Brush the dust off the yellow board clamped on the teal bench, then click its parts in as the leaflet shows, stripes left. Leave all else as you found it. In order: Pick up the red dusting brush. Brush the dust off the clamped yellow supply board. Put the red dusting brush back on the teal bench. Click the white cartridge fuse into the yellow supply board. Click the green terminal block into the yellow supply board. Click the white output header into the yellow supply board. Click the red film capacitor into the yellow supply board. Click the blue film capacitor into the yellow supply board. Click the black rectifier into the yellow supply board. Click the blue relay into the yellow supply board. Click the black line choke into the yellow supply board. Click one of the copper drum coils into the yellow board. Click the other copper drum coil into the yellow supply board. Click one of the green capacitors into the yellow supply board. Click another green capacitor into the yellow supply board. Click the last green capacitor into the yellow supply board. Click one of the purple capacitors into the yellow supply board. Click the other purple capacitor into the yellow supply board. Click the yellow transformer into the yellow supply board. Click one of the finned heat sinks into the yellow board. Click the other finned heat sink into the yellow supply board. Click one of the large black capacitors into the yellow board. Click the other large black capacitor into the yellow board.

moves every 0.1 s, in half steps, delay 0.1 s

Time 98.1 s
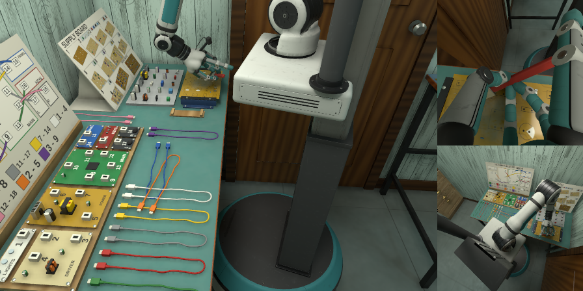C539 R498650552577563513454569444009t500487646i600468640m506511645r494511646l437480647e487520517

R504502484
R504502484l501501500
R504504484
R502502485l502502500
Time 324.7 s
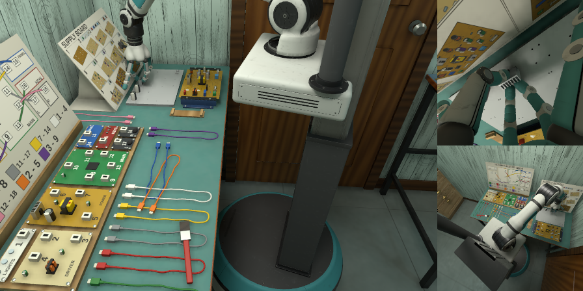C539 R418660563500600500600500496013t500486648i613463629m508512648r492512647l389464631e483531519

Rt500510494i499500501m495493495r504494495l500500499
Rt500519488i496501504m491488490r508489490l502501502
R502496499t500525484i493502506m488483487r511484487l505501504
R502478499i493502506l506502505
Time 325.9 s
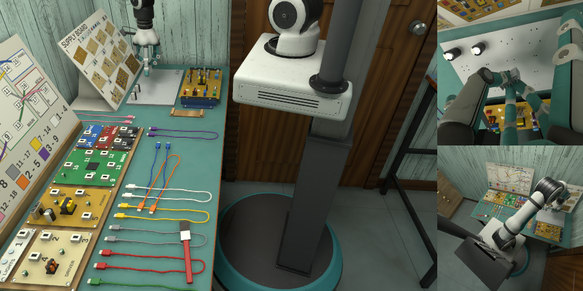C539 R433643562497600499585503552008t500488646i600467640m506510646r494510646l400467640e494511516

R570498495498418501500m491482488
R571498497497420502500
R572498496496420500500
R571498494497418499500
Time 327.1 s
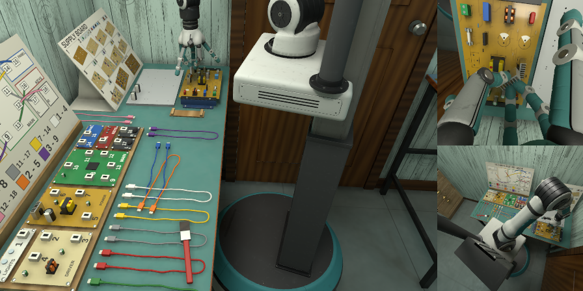C539 R479643558505600494426508567008t500488646i600467640m506510646r494510646l400467640e513497518

R571508494500420496500
R569522494500422496500
R561534493501430497500
R541542494499454498500
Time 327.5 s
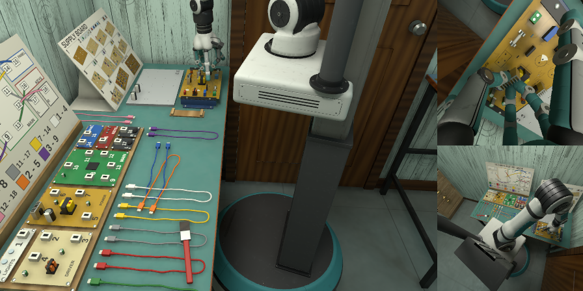C539 R493648557510600498402510516008t500488646i600467640m506510646r494510646l400467640e516496519

R519540496499478498500
R506524499502492499500
hold
R502498499
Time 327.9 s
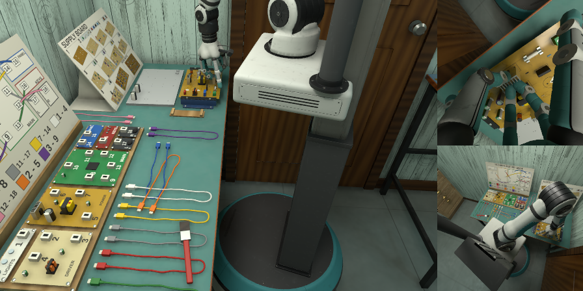C539 R495654557511599499401511506008t500488646i600467640m506510646r494510646l400467640e515499522

Rt500521486m493481487r507482488
hold
hold
R503500498498500504500
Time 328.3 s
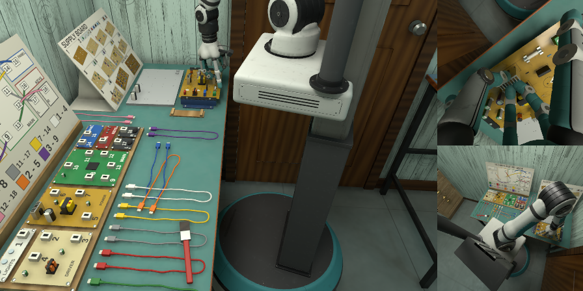C539 R495654557511599500401511506008t500488646i600467640m507510646r493510646l400467640e515499522

R505500497495500508500
R504502500
R502502499
R502504499
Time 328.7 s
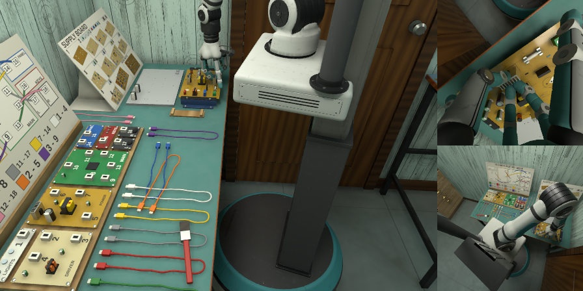C539 R496654557507600497400507506008t500488646i600467640m507510646r493510646l400467640e516500523

R502502499
R502500499
hold
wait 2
R502500499
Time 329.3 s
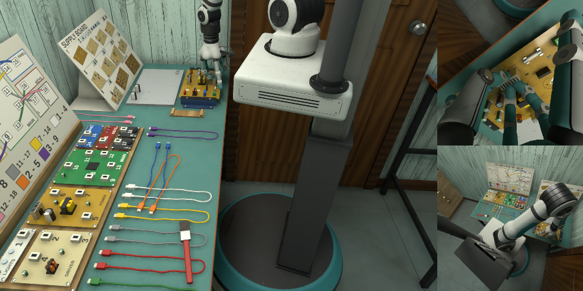C539 R496655557507600497400508506008t500488646i600467640m506510646r493510646l400467640e516500524

R501500497
Rt500522485m494481487
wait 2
R502508499
R502514499
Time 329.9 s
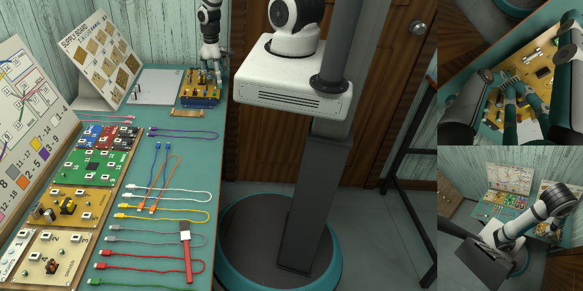C539 R496655557508600498400508506008t500488646i600467640m507510646r493510646l400467640e515500524

R502518499
R501520497m489484488r511485488
R501520497
R501518497498500501500
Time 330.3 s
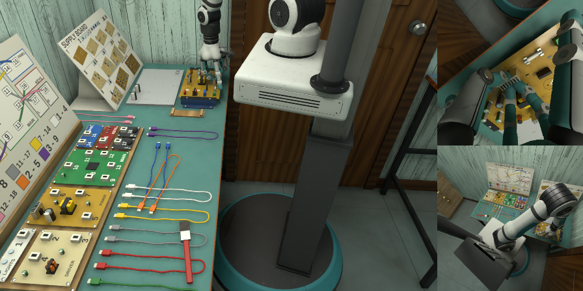C539 R496655557508600498400508506008t500488645i600467640m506510646r494510645l400467640e515501524

R501510497
R501504497
R501502497
hold
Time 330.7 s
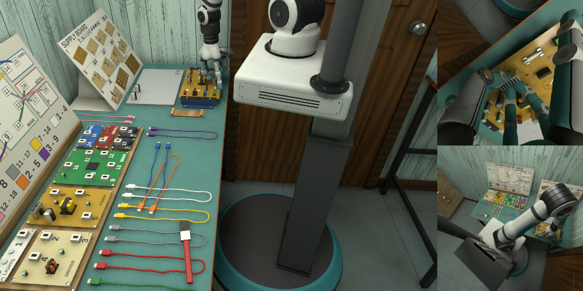C539 R496655557508600497400508506008t500488646i600467640m506510646r494510645l400467640e515500524

hold
R502498499500500500500
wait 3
Rt500514492m493490493r506490493
Rt500502499m499498499r501498499
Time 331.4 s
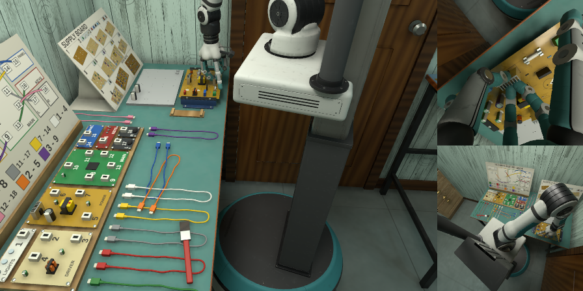C539 R496655557508600497400508506009t500487646i600467640m506511646r493511646l400467640e515500524

Rt500499500m500501500r500501500
hold
Rt500500499m500500499r500500499
Rt500500499m501500499r500500499
Rt500496500m502503500r498503500
Rt500492500i506498496m505505500r496505500l494498496
Ri509497493m505505501r495505501l491497493
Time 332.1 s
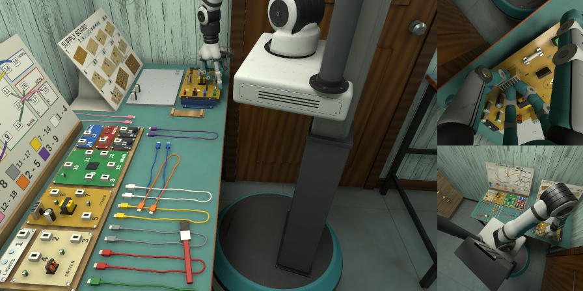C539 R496655557508600497400508506016t500484646i600467640m508513646r492513646l400467640e515500524

Ri509497493l491497493
R499492498t500499501i507498494l493498494
R498474497
R484460496501498502500t500501500i504499496l496499496
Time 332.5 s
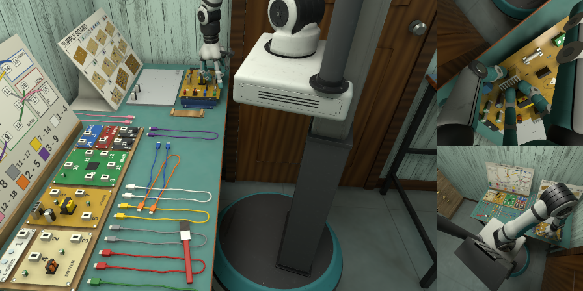C539 R495654557508600497400508506027t500478647i608465633m512517647r488517646l391465633e516499522

R454456493501494502500
R418462489499492503500l497499497
R388478486499488503500
R371494484500486504500
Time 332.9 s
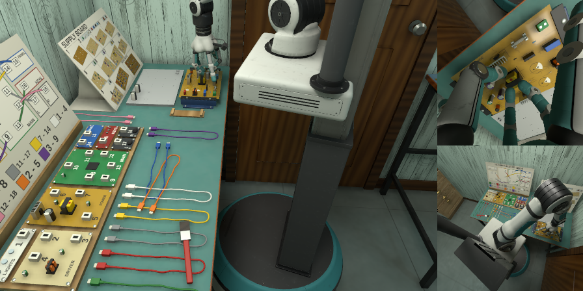C539 R482646555506600498400506501027t500479646i608465634m513517647r488517646l391465632e511497516

R366500483500486504500
R367498485501486506500l496499496
R369498484501486506500
R368498482500488504500
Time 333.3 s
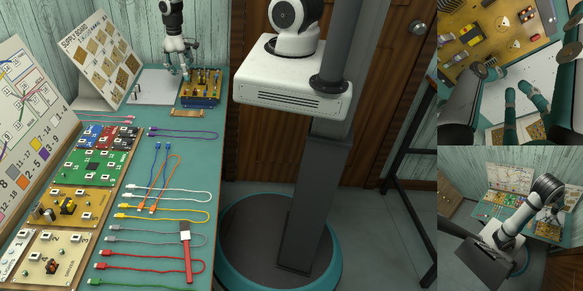C539 R453646552504600499401504490027t500479646i608465634m513517647r488517646l389464631e499504513

R368500482500488504500
R376506484501486506500
R397520488500488507500
R425536492500492504500
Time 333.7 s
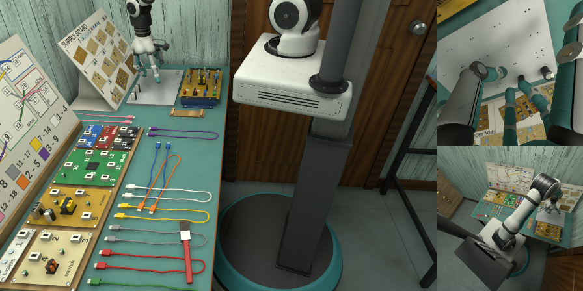C539 R425647548501600500402501481027t500479646i608465634m513517647r488517646l389464631e486515510

R460544496499496503500
R487538498
R501520502
hold
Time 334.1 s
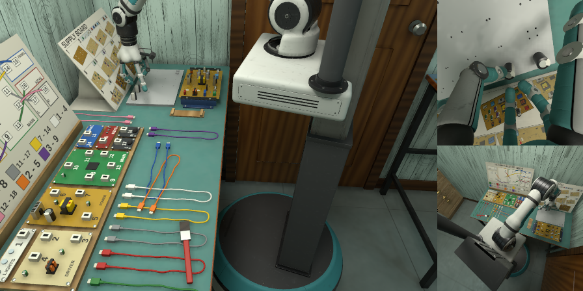C539 R416655547501600499402500478027t500479646i608465634m513517647r488517646l389464631e482523511

hold
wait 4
R503498501
hold
hold
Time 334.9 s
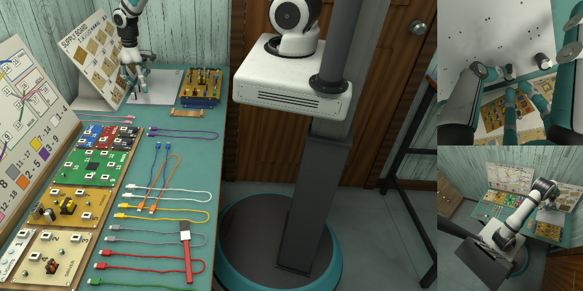C539 R417655547500600500402500478027t500479646i608465634m513517647r488517646l389464631e482523511

R503506501
R503514501
R503518501
R503516501
R503510501
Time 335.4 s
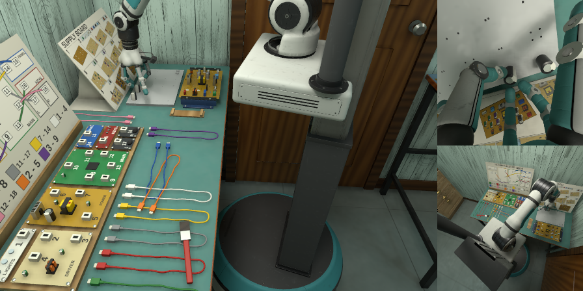C539 R417659547500600499402500478027t500479646i608465634m513517647r488517646l389464631e481525512

hold
hold
hold
Rt500503500i505498495m498497500r502497500l498499498
Rt500504500m497496500r503496500
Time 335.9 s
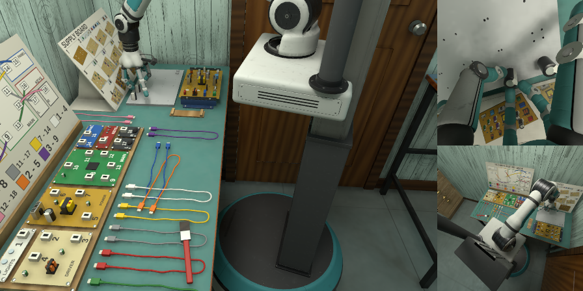C539 R417660547500600500402500478026t500479646i608465633m512517647r488517647l389464631e481526512

Rt500504500m497496500r503496500
Rt500505500i504499496m497495500r503496500
Rt500501500m499499500r500499500
Rt500508495i502500498m495493495r505493495l500499500
